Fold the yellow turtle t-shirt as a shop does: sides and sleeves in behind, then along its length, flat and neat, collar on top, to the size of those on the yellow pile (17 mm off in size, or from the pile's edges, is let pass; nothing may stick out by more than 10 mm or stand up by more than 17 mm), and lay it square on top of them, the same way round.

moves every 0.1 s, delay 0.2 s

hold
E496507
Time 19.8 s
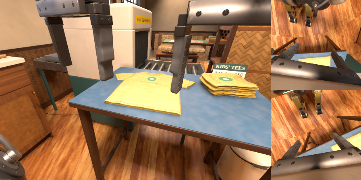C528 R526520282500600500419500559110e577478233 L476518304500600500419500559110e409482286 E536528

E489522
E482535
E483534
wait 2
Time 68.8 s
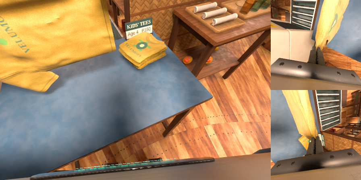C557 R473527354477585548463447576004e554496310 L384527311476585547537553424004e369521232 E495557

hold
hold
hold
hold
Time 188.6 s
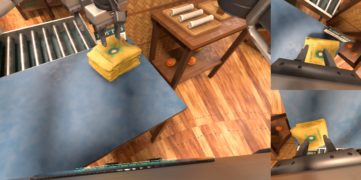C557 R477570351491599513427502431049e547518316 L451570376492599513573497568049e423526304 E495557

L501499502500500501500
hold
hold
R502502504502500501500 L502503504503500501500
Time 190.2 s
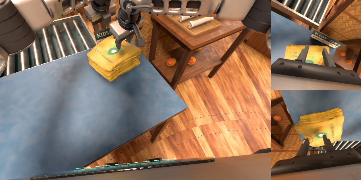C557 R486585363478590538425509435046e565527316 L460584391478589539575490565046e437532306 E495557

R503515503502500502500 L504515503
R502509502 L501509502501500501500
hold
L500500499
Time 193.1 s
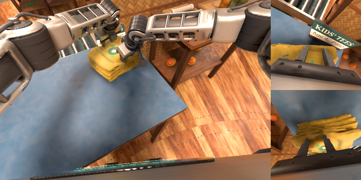C557 R487602365475588541424509435046e566536315 L462602392475588542576491565046e445541305 E495557

hold
R500502500
hold
hold
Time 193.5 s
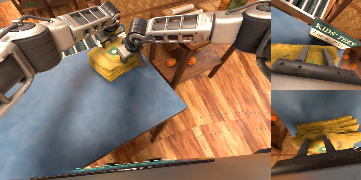C557 R487604365475588541424509435046e565537315 L462604392475588542576491565046e445542305 E495557

hold
R500502500 L499502501
R500503500 L499503501499500500500
R500504500 L500504500
R500504500 L500504500
R500504500 L499504500
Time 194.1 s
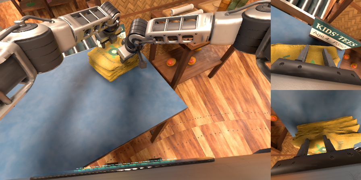C557 R487604365475588541424509435046e565537315 L462604392475588541576491565046e446542305 E495557

R500504500 L500504500
R500505500 L500504501
R500505500 L500504501
R501505500499500499500 L500504500
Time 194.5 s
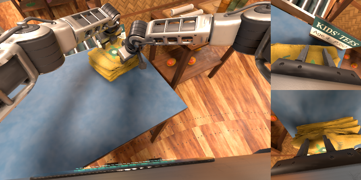C557 R487605365475587542424509435046e565538315 L462606392475588541576491565046e447543305 E495557

R501505500 L499505500
R500505500
hold
L500503500
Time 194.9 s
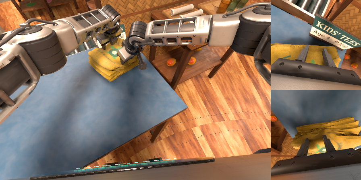C557 R487606365475588541424509435046e565539315 L461607392475588541576491565046e448543305 E495557

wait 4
R501502499 L499500500
R501500499 L499498500
R501497500 L499495501
R501494500 L500493501
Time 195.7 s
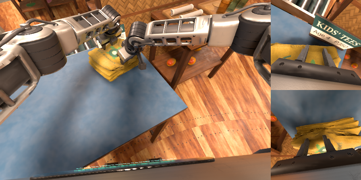C557 R487606365475588541424509435046e565539315 L462606392475588541576491565046e447543305 E495557

R500491500 L500490500500500499500
R500488500 L499488500
R500486500 L499486500
R500485500 L500484501
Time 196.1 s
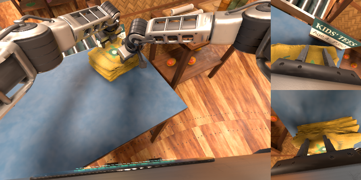C557 R488604364476588541424509435046e565537315 L462603392476588541576491565046e445542305 E495557

R500484501 L501484500
R500484501 L501485500
R500486500 L500487500
R500488500 L499489500
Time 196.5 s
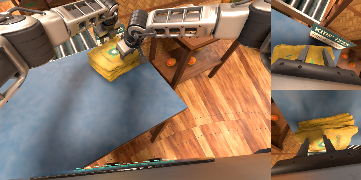C557 R488597364476588541424509435046e566534315 L461597392476588541576491565046e443538305 E495557

R500492500 L499491500
R500495500 L500494500
L501497500
hold
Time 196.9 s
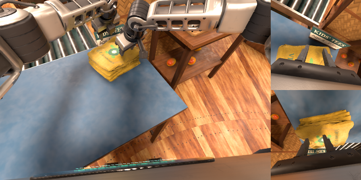C557 R488592364476588541424509435046e567531315 L461592392476588541576490565046e441536306 E495557

hold
L500501500
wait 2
R495497498500500500497 L497498495498500499497
R490495496500499501494 L494496490497499498493
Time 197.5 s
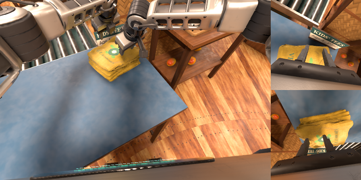C557 R488592364476588541424509435046e567531315 L461591392476588541576490565046e441536306 E495557

R485493495501499501500 L490495487496499497500
R483494495501500501496 L490496484495500497496
R481495494501500502500 L489497484495500496500
R481496494501500502495 L488498484494500495495
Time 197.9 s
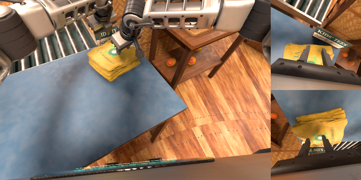C557 R483590363474587541425509435036e565530316 L459590388479591536575491566035e435535306 E495557

R480498495 L489499484493499495500
R479499496501499501496 L490501484493499495497
R480502496501499502500 L490503486493500495500
R480504496500500502497 L490505487493500495497
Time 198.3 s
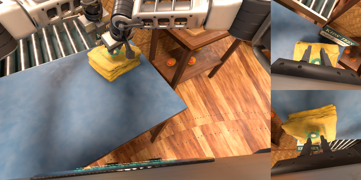C557 R473588360472586542425508434027e557530316 L454589380485595527574492567027e424534303 E495557

R481506496500500502500 L492506488494500495500
R483507497 L492507490495500496500
R486508498501499501500 L494507492495500496500
R489507498501499501500 L495506494496500497500
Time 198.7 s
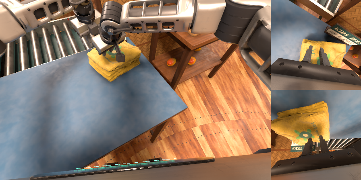C557 R466590359470585542425506434024e552532316 L450591375492598519573493568024e419535302 E495557

R494504499 L497504497
R497501499500500501497 L499502499499500499497
hold
R501500500500500500500
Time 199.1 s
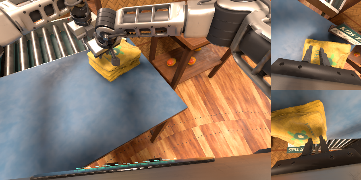C557 R462592358469585543425506434024e548534316 L448593373495599515573493568024e417537301 E495557

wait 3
R500501500 L500501500
R500504500 L500503500500500501500
R500506500 L500505500
R500506500 L500505500
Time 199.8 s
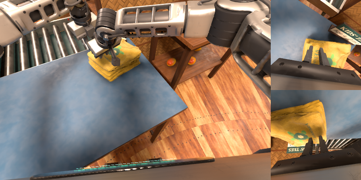C557 R462593358469585543425506434021e548534316 L448594373496599515573493568021e417537301 E495557

R500506500 L500505500
R500506500 L500506500
R500506500 L500506500
R500506500 L500506500
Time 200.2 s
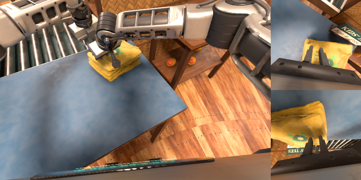C557 R462595358469585543425506434021e548535316 L448596373495599515573494568021e418538301 E495557

R500506500 L500506500
R500506501 L500506500
R500506501 L500506500
R500506500 L500506500
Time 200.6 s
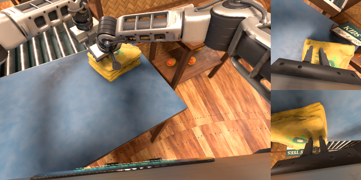C557 R462598358469585543425506434021e548536316 L448598373495599515573494568021e418539301 E495557

R500506499 L500506500
R500506499 L500505500
R500506500 L500506500
R500506500 L500506500
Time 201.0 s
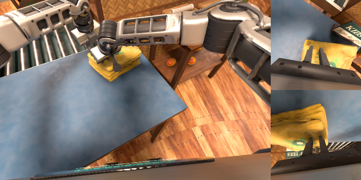C557 R462600358469585543425506434021e547538315 L448601373495599515573494568021e418540301 E495557

R500506500 L500506500
R500506500 L500506500
R500507500 L500507500
R500507500 L500507500
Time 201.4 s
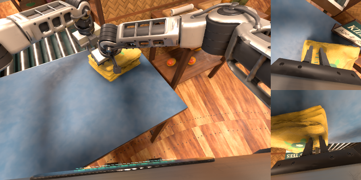C557 R462602358469585543425506434021e547539315 L448603373495599515573494568021e419541301 E495557

R500505500 L500505500
hold
hold
hold
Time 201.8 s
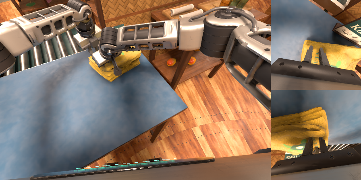C557 R462605358469585543425506434021e547540315 L448606373495599515573494568021e419542301 E495557

hold
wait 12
R500500500 L500500500
R500496500 L500496500
R501490500500501500500 L500490501501500499500
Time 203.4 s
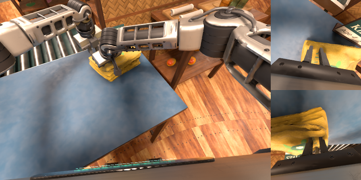C557 R462605358469585543425506434021e547540315 L448606373495599515573494568021e419543301 E495557

R501485500 L500485501
R500483500 L500483500
R501482499 L502482498
R503483497 L503483497
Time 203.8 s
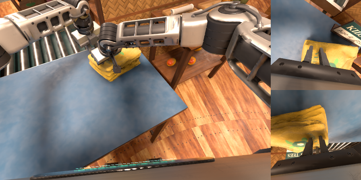C557 R463600358469585543425506435021e547538315 L448601373496599516573492568021e418541301 E495557

R506486494 L505486494
R508489491 L508490491
R510494488 L511494489
R512498487 L512498487
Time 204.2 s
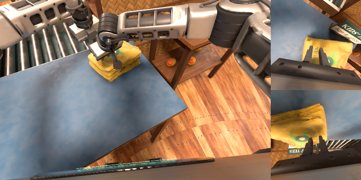C557 R464594356469585543425506435021e550534316 L450595371496599516573492568021e416538300 E495557

R512502488 L511501488
R510504490 L509504490
R506506493 L506506494
R503506496 L504507496
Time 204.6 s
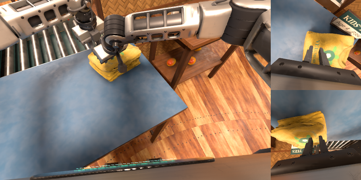C557 R469593351469585543425506435021e556533316 L455594366496599516573492568021e414538300 E495557

R501504499
R501502500
hold
hold
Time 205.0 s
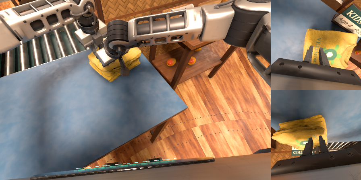C557 R470595350469585543425506435021e558534316 L456596365496599516573493568021e414539299 E495557

L500501500
R500502500 L500503500
R499504500500499500500 L500505501499500500500
R499506500 L500505501
R500506500 L500505500
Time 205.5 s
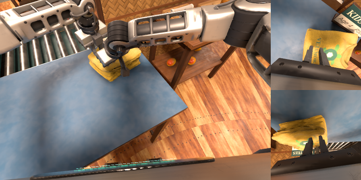C557 R471596350469585543425506434021e558534316 L456597365496599515573493568021e414539299 E495557

R501506500 L500506500
R500505500 L500506500
R500505500 L500506500
R500506500 L499506500
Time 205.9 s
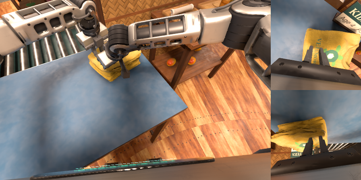C557 R471598350469585543425506434021e557535316 L456599365496599515573493568021e415540299 E495557

R500506500 L499506500
R500506500 L500506500
R500506500 L500506500
R500506500 L500505500
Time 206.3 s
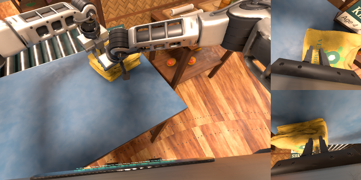C557 R470601350469585543425506434021e557537316 L456601365496599515573493568021e415541299 E495557

R500505500 L500505500
R500505500 L500506500
R500506500 L500506500
R500507500 L500506500
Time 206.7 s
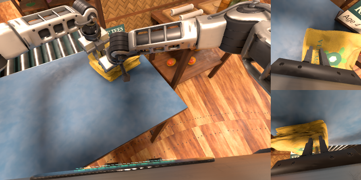C557 R470603350469585543425506434021e557538316 L456604365496599515573493568021e415542299 E495557

R500506500 L500505500
hold
hold
hold
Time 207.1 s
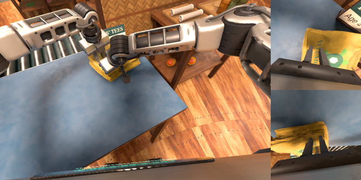C557 R470605350469585543425506434021e557539316 L456606365496599515573493568021e416544299 E495557

hold
hold
L500501500
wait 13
R500496500 L500496500
R500492500 L500490500
R500488501 L500486500
R500485501 L500485500
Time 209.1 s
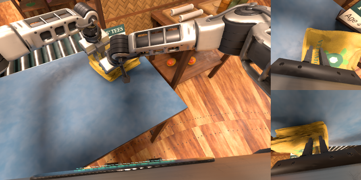C557 R470604349469585543425506434021e557539315 L456605365496599515573493568021e416543299 E495557

R500483501 L500483500
R500483500500500500506 L500482500500500501508
R500482500499500499500 L500482500
R501482500498500498517 L501481501501500500516
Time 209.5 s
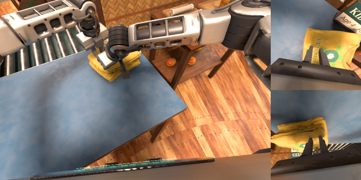C557 R470598350469585543425506434023e557536316 L456598365496599515573493568024e415540299 E495557

R502482500497500497500 L501481503
R503482501496500495516 L500481505501500501516
R505482502495501494500 L501482507501501501500
R506482504494501494516 L501482509502501501515
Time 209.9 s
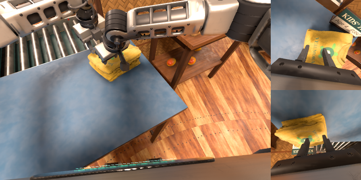C557 R471590350472587540425506434058e557531316 L456590366495599516573493568059e414537300 E495557

R507483505494500495500 L501482512502500501500
R509484505495500495514 L502483513501500501514
R510484506495500495500 L502485514501500501500
R509485506495500495511 L502486514502500501512
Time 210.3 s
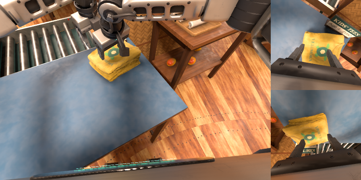C557 R474583351479592533426507433089e555525317 L457582370494598518574492567089e417533301 E495557

R509487507496500495500 L502487514
R509489506496500496509 L502488514501500500508
R508490506497500497500 L501490512501500501500
R506491505497500497500 L501492510
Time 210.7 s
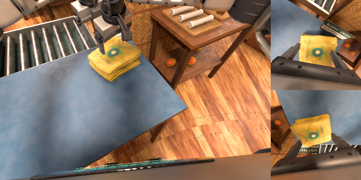C557 R479576354487596526426508433110e554521316 L458576376493598520574492567110e425528304 E495557

R503495502 L501496506
hold
hold
hold
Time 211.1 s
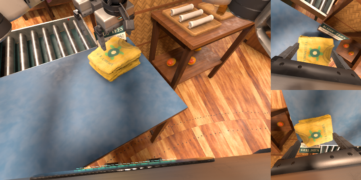C557 R480573356489597523427508433110e553519316 L458574379492598520574492567110e428527305 E495557

R502502503502501501494 L502503502501500500493
R504504505503501503485 L505506505501500500482
R506506507504500505500 L508509506501500501500
R507507509505500505489 L509510506502500501488
R507509509506500506500 L509511506502500501500
